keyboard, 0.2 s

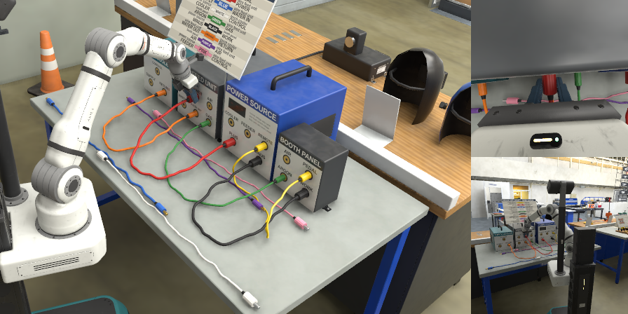R -88 1024 1783, 30 92 25, 65 -1 -76, 27. Base. Camera 1162, 4 59 81, 100 -7 0

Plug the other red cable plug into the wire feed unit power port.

> z15
